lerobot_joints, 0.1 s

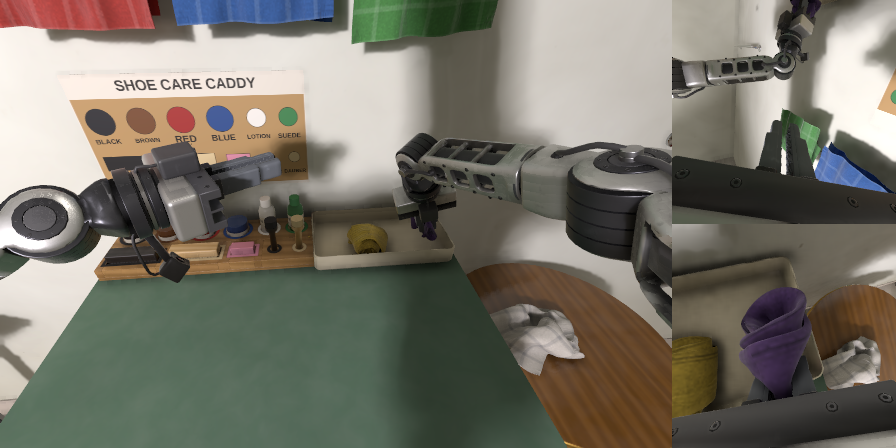R joints 87 20 -108 43 -104 68 35, 661 -286 851, 28 -32 -90, -13 -95 30, 15. L joints 80 53 -85 116 126 0 134, 488 19 1094, 47 -89 0, 88 46 6, 7. Torso joints 377. Base. Head -8 36. Camera 127 -12 1266, 80 -11 -59, -14 -99 0
{"right_j1.pos": 87.0, "right_j2.pos": 19.8, "right_j3.pos": -107.9, "right_j4.pos": 42.9, "right_j5.pos": -103.8, "right_j6.pos": 68.3, "right_j7.pos": 35.4, "right_grip.pos": 13, "left_j1.pos": 79.8, "left_j2.pos": 53.4, "left_j3.pos": -84.9, "left_j4.pos": 116.1, "left_j5.pos": 125.9, "left_j6.pos": 0.2, "left_j7.pos": 133.8, "left_grip.pos": 6, "t1.pos": 377.1, "forward.pos": 0.0, "left.pos": 0.0, "turn_left.pos": 0.0, "pan.pos": -8.1, "tilt.pos": 36.0}

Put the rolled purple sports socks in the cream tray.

{"right_j1.pos": 86.7, "right_j2.pos": 19.7, "right_j3.pos": -107.9, "right_j4.pos": 42.7, "right_j5.pos": -103.9, "right_j6.pos": 68.2, "right_j7.pos": 35.7, "right_grip.pos": 10, "left_j1.pos": 79.8, "left_j2.pos": 53.4, "left_j3.pos": -84.9, "left_j4.pos": 116.1, "left_j5.pos": 125.9, "left_j6.pos": 0.2, "left_j7.pos": 133.8, "left_grip.pos": 8, "t1.pos": 377.1, "forward.pos": 0.0, "left.pos": 0.0, "turn_left.pos": 0.0, "pan.pos": -8.1, "tilt.pos": 36.1}
